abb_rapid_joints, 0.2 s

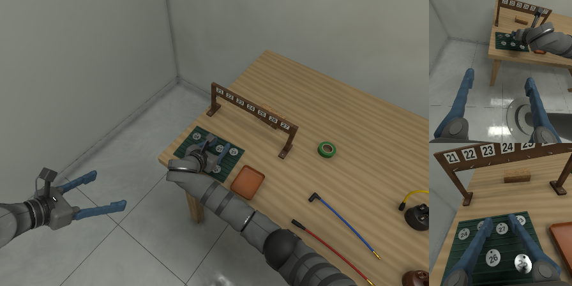R joints 39 -14 -55 63 2 -110 -62, 654 34 38, 73 -43 -53, -51 -86 0, 38. L joints 34 106 -65 131 127 -13 137, 415 349 155, 59 -52 -62, -63 -77 5, 124. Camera 132 42 829, 56 1 -83, 3 -100 0
T_ROB_R: MoveAbsJ [38.9,-14.3,-54.7,63.5,1.5,-110.2,-62.4], vmax, fine, tool0;
T_ROB_R: g_MoveTo 37.7;
T_ROB_L: MoveAbsJ [34.1,105.7,-64.6,131.4,127.3,-13.0,137.1], vmax, fine, tool0;
T_ROB_L: g_MoveTo 124.0;

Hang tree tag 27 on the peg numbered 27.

T_ROB_R: MoveAbsJ [38.7,-14.3,-55.6,61.4,0.9,-108.4,-61.4], vmax, fine, tool0;
T_ROB_R: g_MoveTo 34.7;
